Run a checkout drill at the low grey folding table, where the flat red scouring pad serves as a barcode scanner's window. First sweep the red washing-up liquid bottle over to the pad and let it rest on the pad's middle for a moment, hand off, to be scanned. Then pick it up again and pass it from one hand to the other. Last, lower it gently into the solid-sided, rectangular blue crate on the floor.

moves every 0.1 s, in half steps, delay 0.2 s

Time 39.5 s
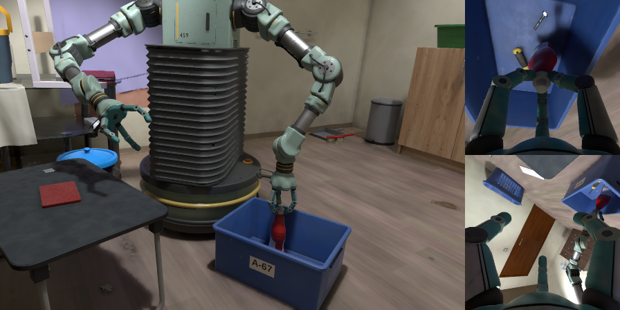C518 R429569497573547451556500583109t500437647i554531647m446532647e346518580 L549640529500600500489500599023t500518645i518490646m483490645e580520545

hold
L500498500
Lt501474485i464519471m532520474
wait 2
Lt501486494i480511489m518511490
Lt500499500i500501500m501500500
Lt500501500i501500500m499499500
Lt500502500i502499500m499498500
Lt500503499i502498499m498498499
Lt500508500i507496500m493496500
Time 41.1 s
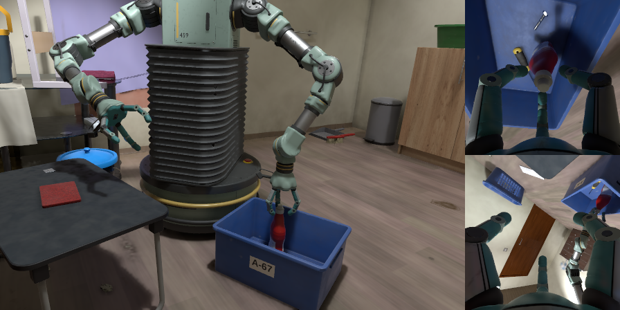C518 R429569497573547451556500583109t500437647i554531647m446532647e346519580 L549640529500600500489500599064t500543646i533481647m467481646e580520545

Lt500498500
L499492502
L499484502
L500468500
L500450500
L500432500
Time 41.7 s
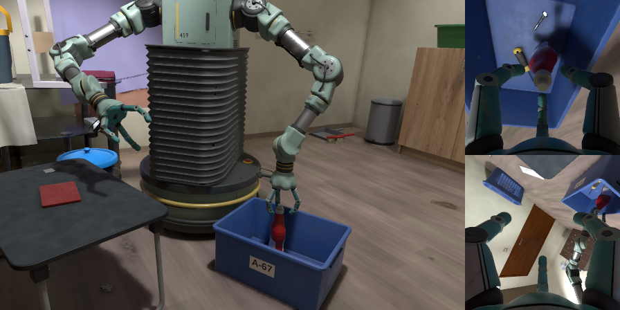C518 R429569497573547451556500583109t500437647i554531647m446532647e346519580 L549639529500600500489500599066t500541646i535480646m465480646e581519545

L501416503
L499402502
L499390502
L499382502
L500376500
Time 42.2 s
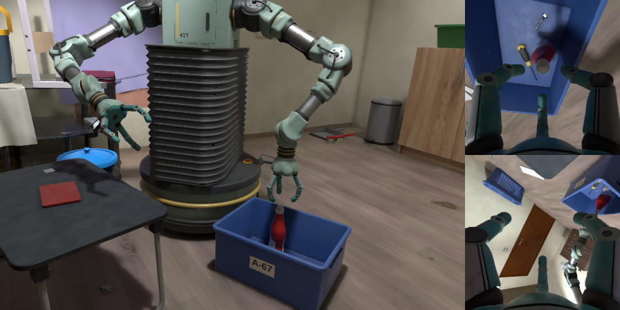C518 R429569497573547451556500583109t500437647i554531647m446532647e346519580 L549622529500600500489500599066t500541646i535480646m465480646e589508547

L500374500
L499376502
L499388502
L499408502
R499498502 L499436502
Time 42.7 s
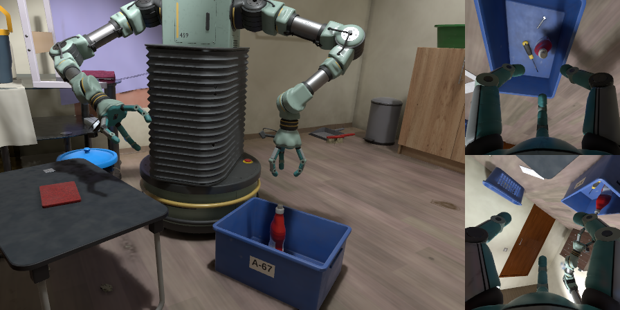C518 R429569497573547451556500583109t500437647i554531647m446532647e346519580 L549598529500600500489500599066t500541646i535480646m465480646e597493552

L499464502
hold
hold
hold
hold
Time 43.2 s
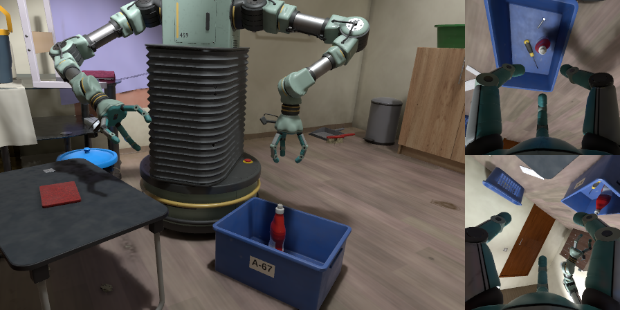C518 R429569497573547451556500583109t500437647i554531647m446532647e346519580 L549590529500600500489500599066t500541646i535480646m465480646e600489554

hold
hold
hold
hold
hold
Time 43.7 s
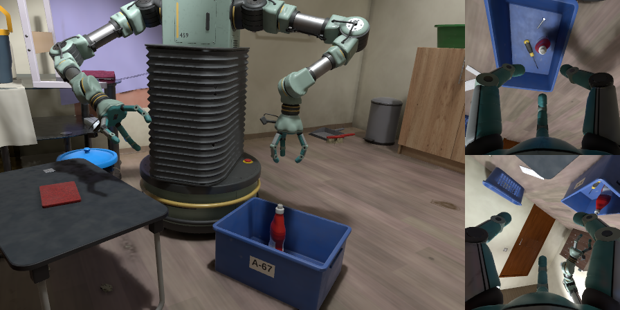C518 R429569497573547451556500583109t500437647i554531647m446532647e346519580 L549590529500600500489500599066t500541646i535480646m465480646e600489554

hold
hold
hold
hold
hold
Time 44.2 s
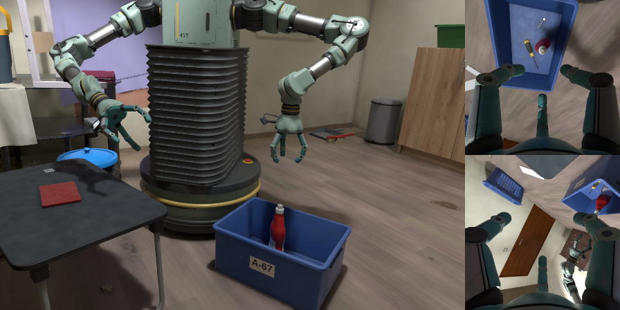C518 R429569497573547451556500583109t500437647i554531647m446532647e346519580 L549590529500600500489500599066t500541646i535480646m465480646e600489554

done
